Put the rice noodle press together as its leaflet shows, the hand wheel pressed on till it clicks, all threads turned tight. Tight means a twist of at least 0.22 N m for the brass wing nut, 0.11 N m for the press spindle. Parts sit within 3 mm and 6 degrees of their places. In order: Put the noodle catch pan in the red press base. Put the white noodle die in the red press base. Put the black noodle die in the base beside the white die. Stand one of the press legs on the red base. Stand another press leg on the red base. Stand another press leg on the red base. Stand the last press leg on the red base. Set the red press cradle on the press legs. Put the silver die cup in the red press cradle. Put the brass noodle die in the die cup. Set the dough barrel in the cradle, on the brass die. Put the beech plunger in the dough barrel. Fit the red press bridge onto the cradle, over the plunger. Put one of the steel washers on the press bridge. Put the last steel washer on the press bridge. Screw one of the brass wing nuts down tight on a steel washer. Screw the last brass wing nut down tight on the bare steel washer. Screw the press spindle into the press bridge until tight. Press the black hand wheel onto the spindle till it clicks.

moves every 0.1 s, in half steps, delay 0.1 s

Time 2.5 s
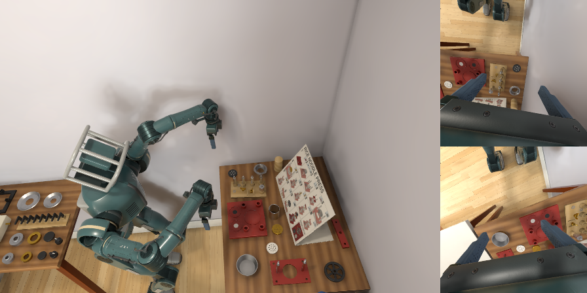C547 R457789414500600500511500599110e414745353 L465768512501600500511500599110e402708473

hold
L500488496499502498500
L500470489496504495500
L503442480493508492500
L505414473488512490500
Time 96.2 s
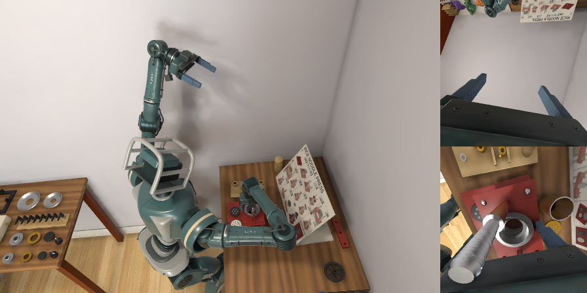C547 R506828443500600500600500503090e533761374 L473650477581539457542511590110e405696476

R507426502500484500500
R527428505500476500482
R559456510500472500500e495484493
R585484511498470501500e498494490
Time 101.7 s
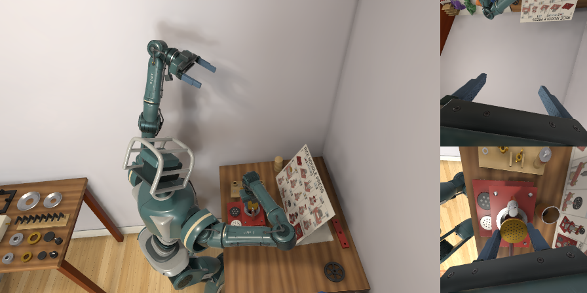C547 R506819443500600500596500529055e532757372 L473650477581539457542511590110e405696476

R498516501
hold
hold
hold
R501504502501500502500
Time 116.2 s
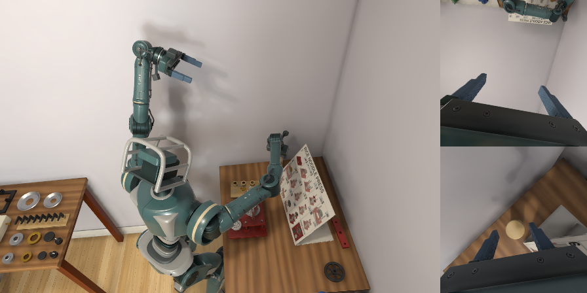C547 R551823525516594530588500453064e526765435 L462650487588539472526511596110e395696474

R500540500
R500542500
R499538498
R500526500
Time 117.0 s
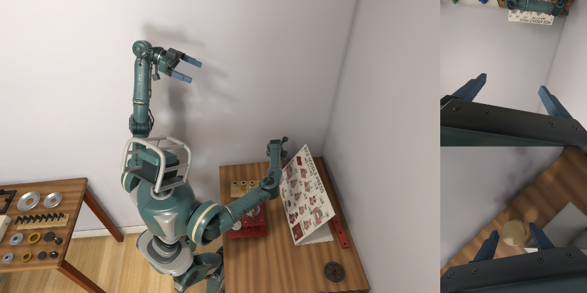C547 R551834524516594530588500453064e526770436 L462650487588539472526511596110e395696474

R500498500500500500460
R500498500500500500460
R500500500500500500460
R500500500500500500460
R500500500500500500460
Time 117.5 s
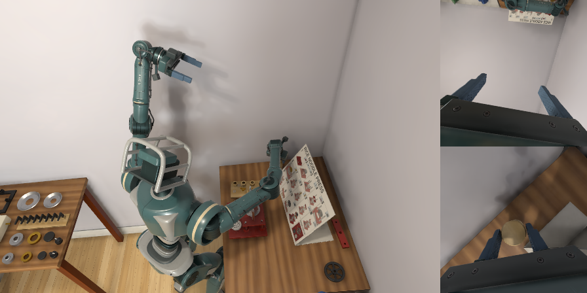C547 R551834524516594530588500453047e526770436 L462650487588539472526511596110e395696474

R500500500500500500490
R500498500500500500490
R500482500500500500490
R499460498
R489434483500494500500
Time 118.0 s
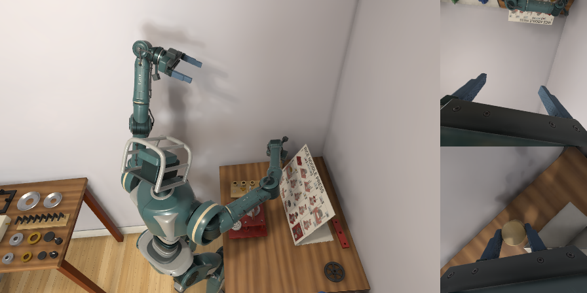C547 R551833524516594530588500453047e526770435 L462650487588539472526511596110e395696474

R478418465500484500500e526448450
R473412450500478500500
R473416440500474500500
R480424429500472500500
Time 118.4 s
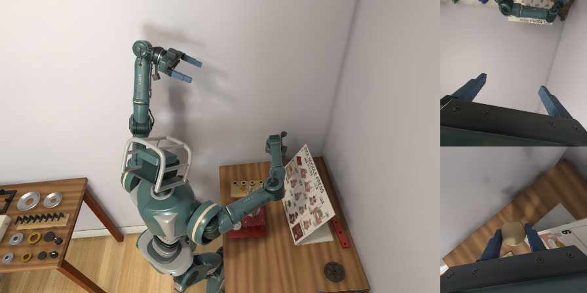C547 R547817518513594532592500461047e531760427 L462650487588539472526511596110e395695473

R491432418500472500500
R505448411498472501500
R517460404498472501500
R527470402498474501500
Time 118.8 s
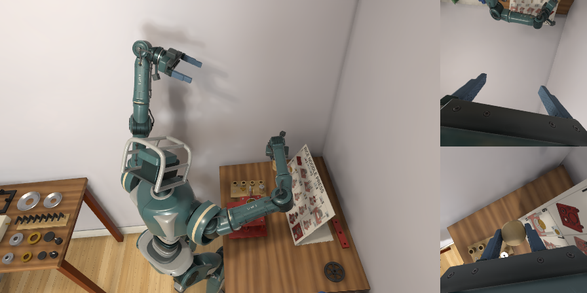C547 R545803502507594534598499481047e536755408 L462650487588539472526511596110e395695473

R529474400500474500500
R520476399501472502500
R505474398500470500500
R476474407498470501500
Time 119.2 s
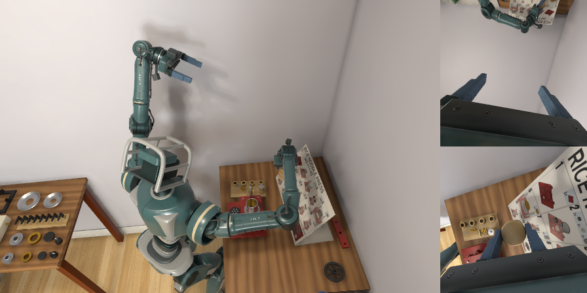C547 R550797481500594535600500500047e538757388 L462650487588539472526511596110e395695473

R445476416498470501500
R423478431498470501500
R412480441498472501500e485502444
R405482446498474501500e485498454
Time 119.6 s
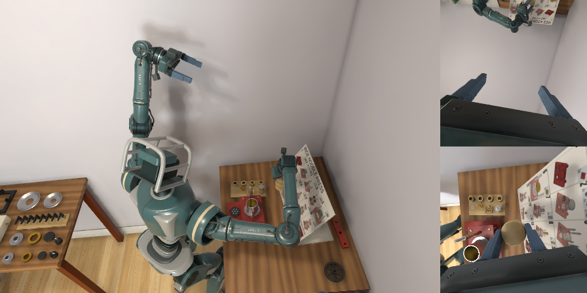C547 R540792463493594534598499522047e535759372 L462650487588539472526511596110e395695473

R403482447500474500500
R403484447499474503500
R406484450499474503500
R415490455498476501500
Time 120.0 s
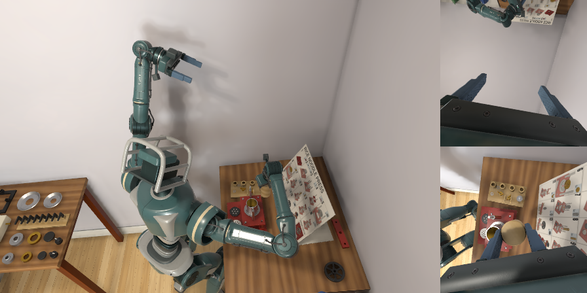C547 R520788452487594532592499540047e532760363 L462650487588539472526511596110e395696474

R428496463500480500500
R455508476501488502500
R481516490
R495512498499498503500
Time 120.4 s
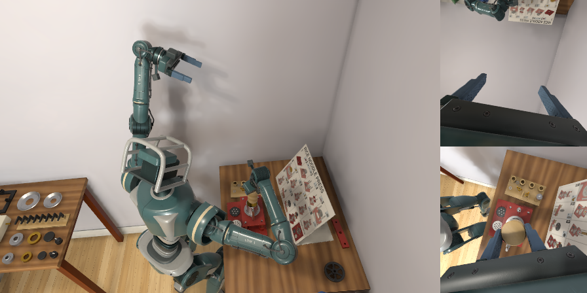C547 R507787445483594530586499551047e531761359 L462650487588539472526511596110e395696474

hold
R500500500
hold
R500502500
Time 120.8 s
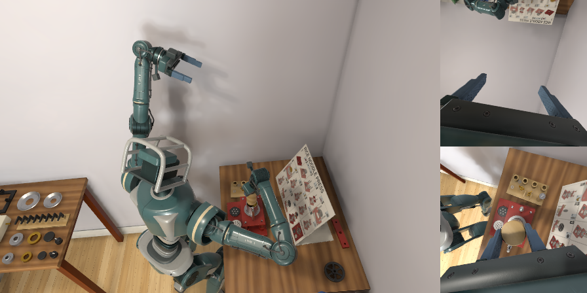C547 R505789444482594529585500553047e530762358 L462650487588539472526511596110e395696474

R499506498
R501512497
R501516497
R500518500
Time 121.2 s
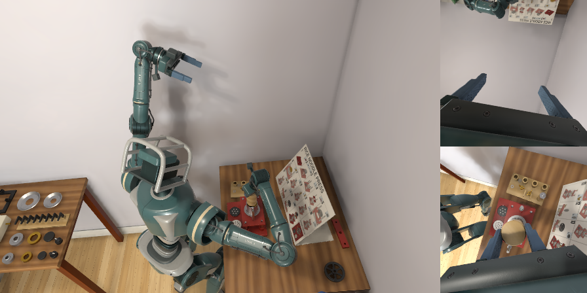C547 R505791444482594529585500553047e530762358 L462650487588539472526511596110e395696474

R500520500
R500524500
R500532500
R500536500
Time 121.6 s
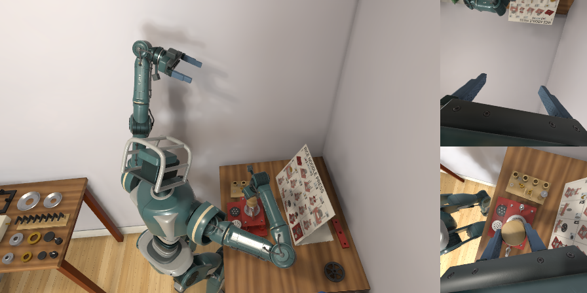C547 R505796444482594529585500553047e530763357 L462650487588539472526511596110e395696474

R500536500
R500536500
R500536500
R500536500
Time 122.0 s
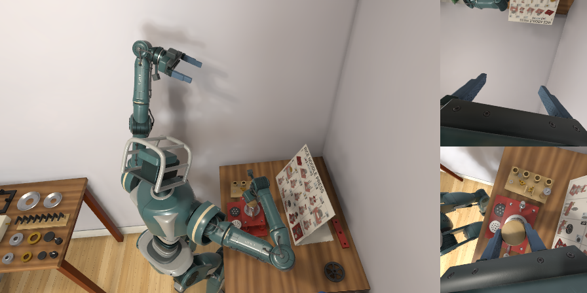C547 R505804444482594529585500553047e529765355 L462650487588539472526511596110e395696474

R500530500
R500524500
R500514500
hold
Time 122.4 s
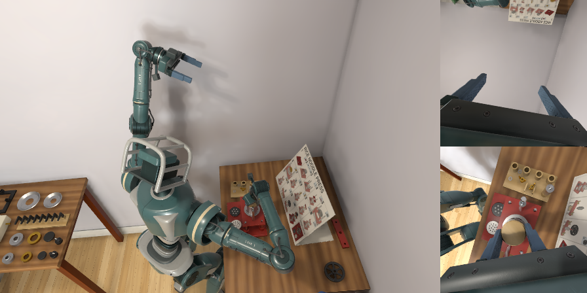C547 R505810444482594529585500553047e528767354 L462650487588539472526511596110e395696474

hold
hold
R500504500500500500510
hold
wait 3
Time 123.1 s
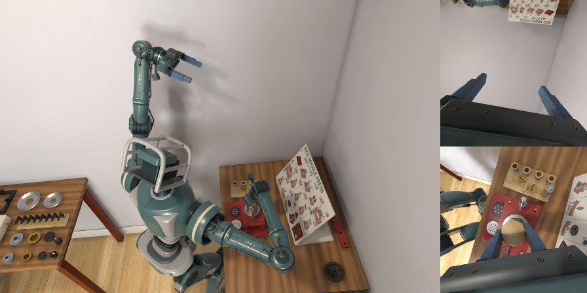C547 R505810444482594529585500553047e528767354 L462650487588539472526511596110e395696474

hold
R500490500
R500472500
R502444499
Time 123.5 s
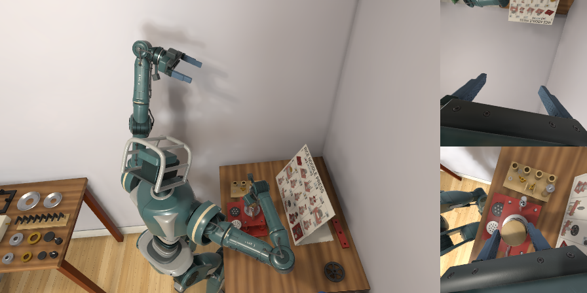C547 R505810444482594529585500553057e528767354 L462650487588539472526511596110e395696474

R507416497
R528408494500504500534
R555418488498510501500
R578436481498516501500
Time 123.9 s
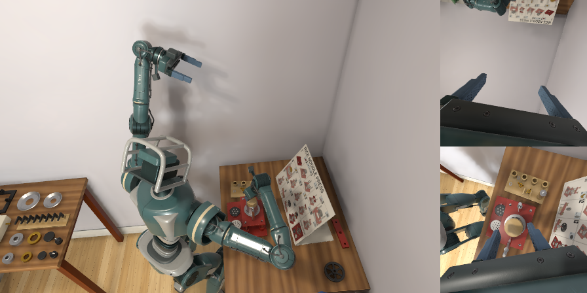C547 R508794443482594530586500552059e529764356 L462650487588539472526511596110e395696474

R594454478500518500500
R602466475500520500500
R604470476500520500500
R604470476499520498500
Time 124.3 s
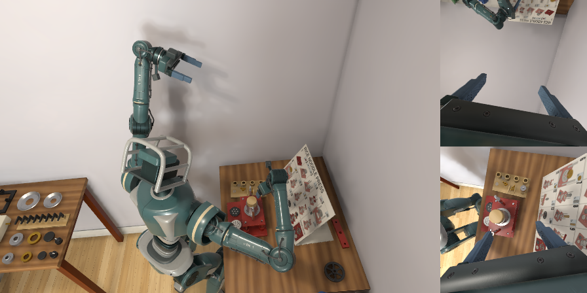C547 R527783438485594531591501540091e528764354 L462650487588539472526511596110e395696474

R604470476499518498500e500490506
R603472474499518498500e504486509
R604476470499520498500
R601484462499522498500
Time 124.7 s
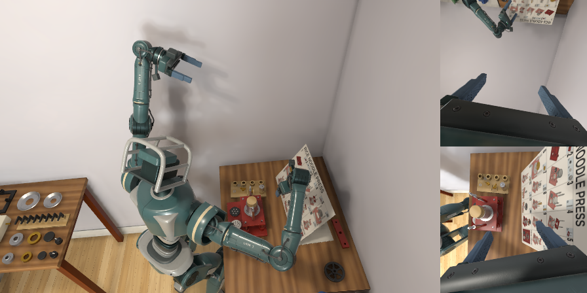C547 R549777433490594533596501528091e529762355 L462650487588539472526511596110e395696474

R600492452499520498500
R597500445499518498500
R592508438499518498500
R585516430499516498500
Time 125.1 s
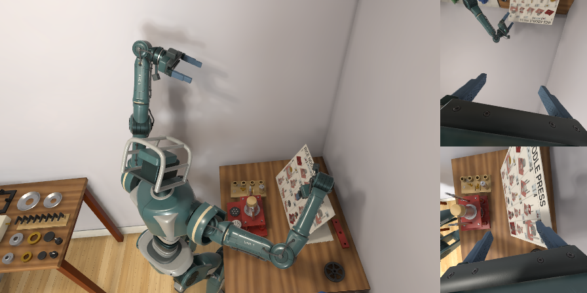C547 R567774425494594534599501515091e529762356 L462650487588539472526511596110e395696474

R578522424499514498500
R574532423499514498500
R570542425499516498500
R567554432499516498500
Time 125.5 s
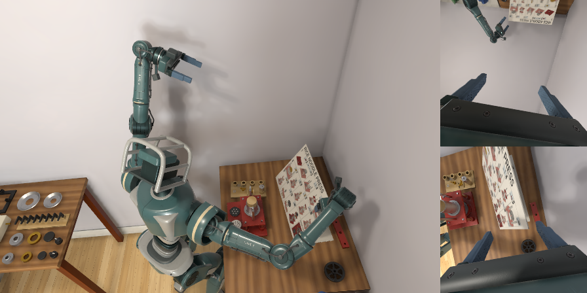C547 R586779407498594535600500503091e529762356 L462650487588539472526511596110e395696474

R561570445497514499500
R552586463497510499500
R541598483
R530604501
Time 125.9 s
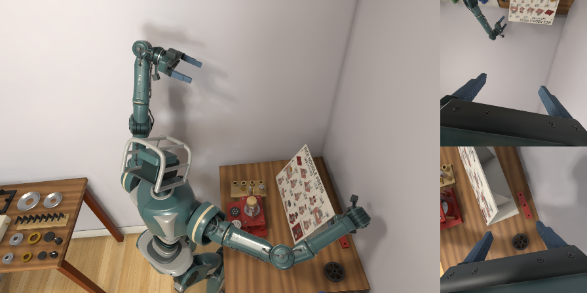C547 R598793396502594534600500493091e529764356 L462650487588539472526511596110e395696474

R520606514
R515606522
R512606526e508510516
R512600526e511508524 Le500500500
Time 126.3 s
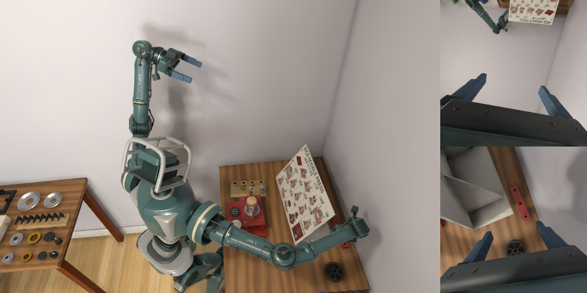C547 R603815397502594534600500493091e530768357 L462650487588539472526511596110e395696474

R510590522
R509570518
R505546513
R502526506
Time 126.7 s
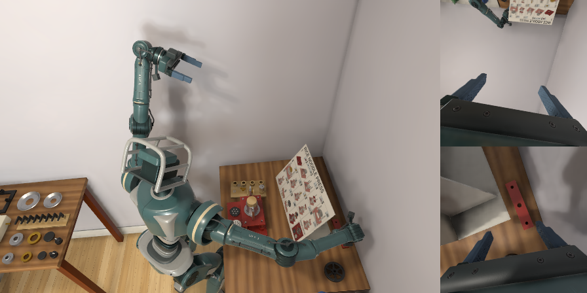C547 R605834402502594534600500493091e533770363 L462650487588539472526511596110e395696474

R501514504
R501506502
hold
hold
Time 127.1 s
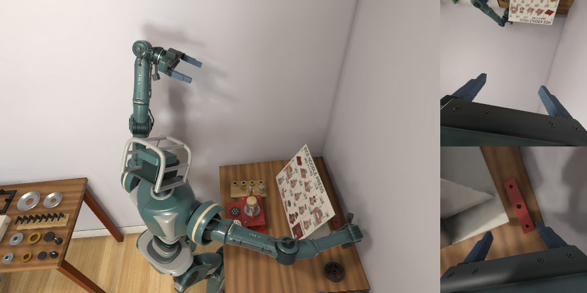C547 R606838403503594534600500493091e533771365 L462650487588539472526511596110e395696474

R500500500
hold
R503508501500500500495
R507522502500498500500
R511538502
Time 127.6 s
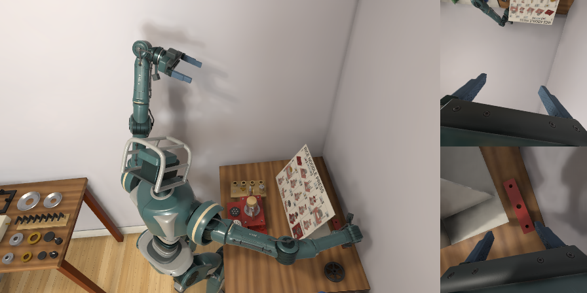C547 R606839403503594534600500493086e534771365 L462650487588539472526511596110e395696474

R513552501500496500500
R509552501
R504540500
R502524499
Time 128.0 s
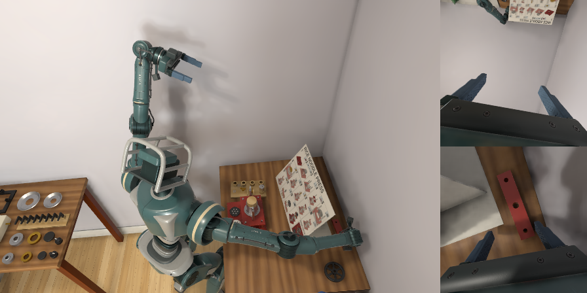C547 R608849403502594534600500495086e536776372 L462650487588539472526511596110e395696474

R502512499
R500506500
hold
hold
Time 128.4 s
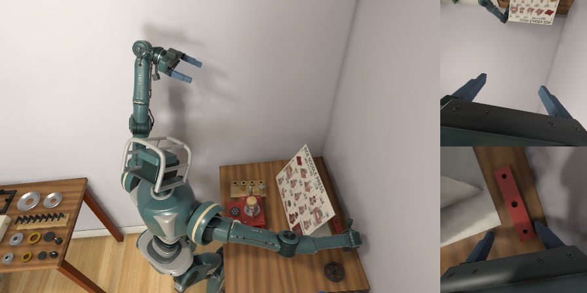C547 R608852403502594534600500495086e536778374 L462650487588539472526511596110e395696474

hold
R500500500501500502460
R500500500501500502460
R501500502500500500460
R500500500499500498460
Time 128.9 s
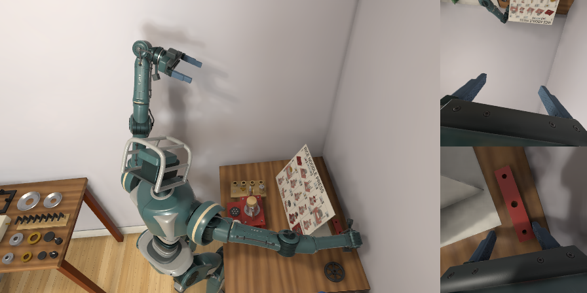C547 R608852403501594534600500495072e536779375 L462650487588539472526511596110e395696474

R500500500500500500460
R500500500500500500460
R498502501500500500460
R500500500500500500460
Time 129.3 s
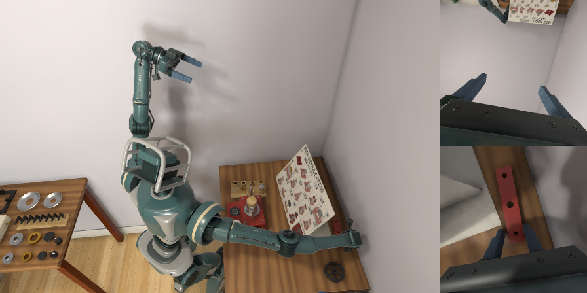C547 R609852403502594534600500495036e536779375 L462650487588539472526511596110e395696474

hold
R500500500
R498492501
R498476501
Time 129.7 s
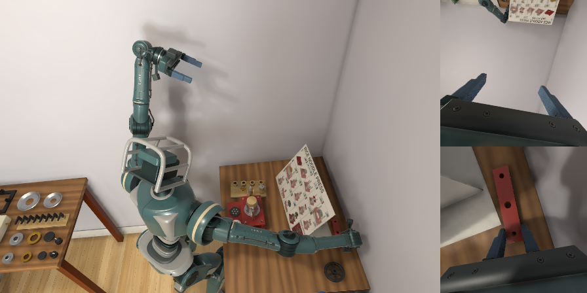C547 R609852403502594534600500495032e536779375 L462650487588539472526511596110e395696474

R499448498
R498420490
R498406484
R496410484
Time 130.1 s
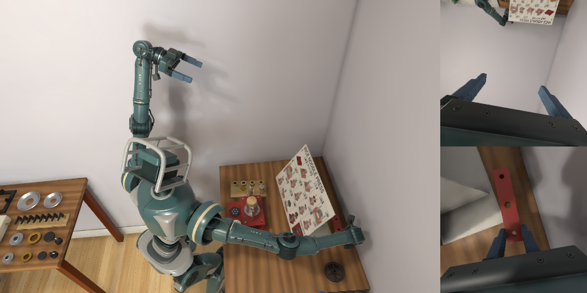C547 R608840402502594533600500495032e535774370 L462650487588539472526511596110e395696474

R498430488
R498452494
R499472498
hold
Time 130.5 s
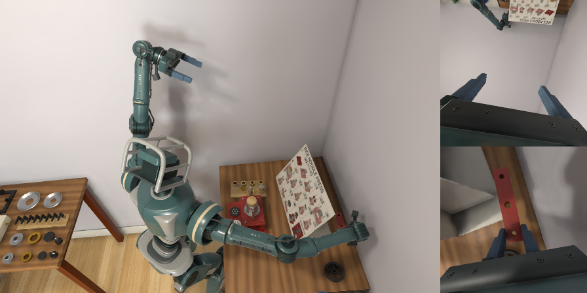C547 R608827400502594533600500495032e534769365 L462650487588539472526511596110e395696474

hold
hold
R497476499
R496452500
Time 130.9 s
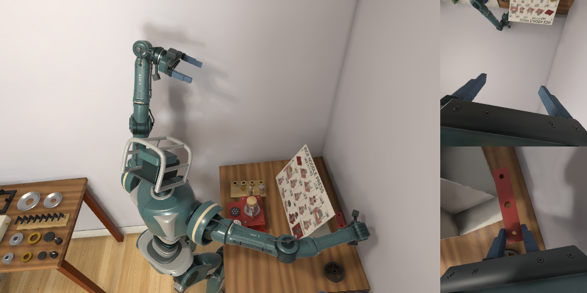C547 R608827400502594533600500495032e534769365 L462650487588539472526511596110e395696474

R495420498504500499500
R492400496
R490388497
R490386497e500464506
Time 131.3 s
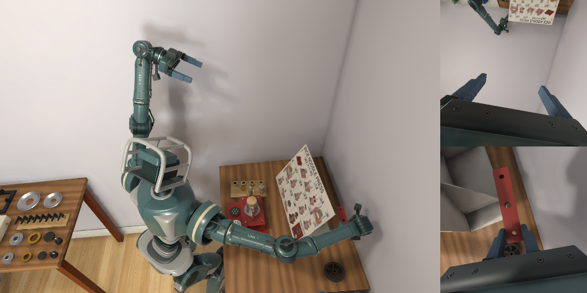C547 R607810399502594534600500495032e533766363 L462650487588539472526511596110e395696474

R491384499
R489384500
R478392508
R463402520502498499500
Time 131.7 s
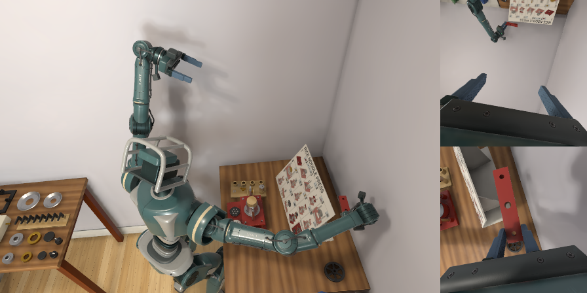C547 R604786399502594534600500495032e533758366 L462650487588539472526511596110e395696474

R440428540502490499500
R422456555502484499500
R413480565503482501500
R410494568503484501500
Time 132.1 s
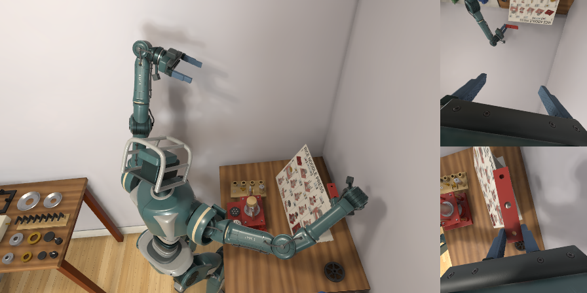C547 R591773408500594534600499503032e531756362 L462650487588539472526511596110e395696474

R409502570503484501500
R408508569503482501500
R412516567501480502500
R414524568501478502500
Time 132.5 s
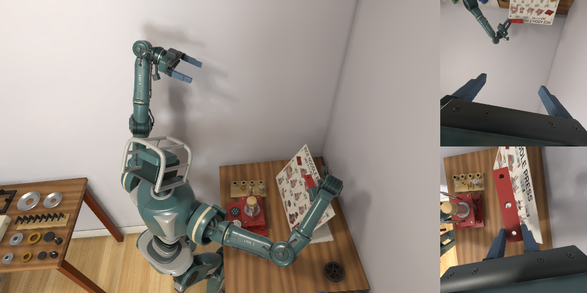C547 R572774422496594533599499515032e530760357 L462650487588539472526511596110e395696474

R419532564503472503500
R422540561503464503500e502500506
R427548557503460501500e503496507
R429554556503460501500
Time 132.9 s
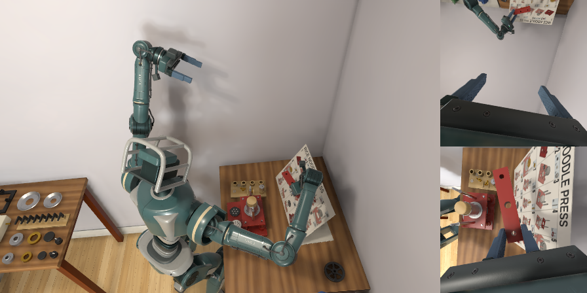C547 R556782435488594531593500536032e530761357 L462650487588539472526511596110e395696474

R431558556503462501500
R431560556503462501500
R435558554503462501500
R441554548503466501500
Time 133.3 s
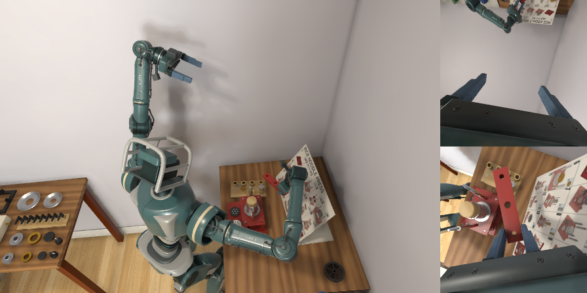C547 R542795447480594527579499561032e532761361 L462650487588539472526511596110e395696474

R456540536501474504500
R472524523501484504500
R487510511503492501500
hold
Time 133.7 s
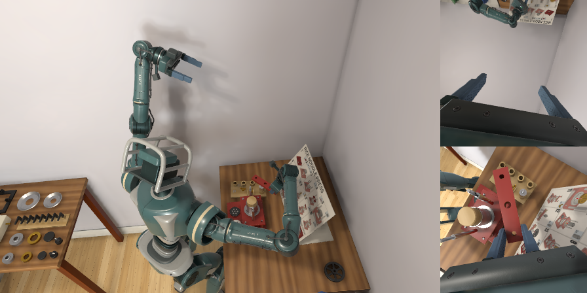C547 R534802453476594523568500573032e534761367 L462650487588539472526511596110e395696474

hold
R500498500501500504500
hold
hold
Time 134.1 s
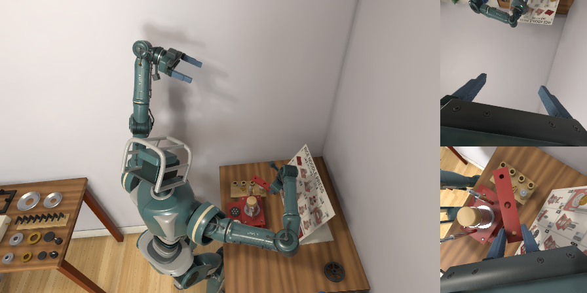C547 R533803453475594523568500573032e534761367 L462650487588539472526511596110e395696474

B500500499
B503503489
B507507471
B512511455
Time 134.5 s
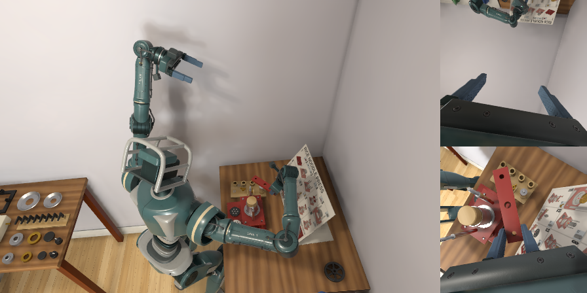C547 R534803452476594524569500572032e533761367 L463650487587539470528510595110e396696475

B514513448
B513512452
B509508466
B503503485
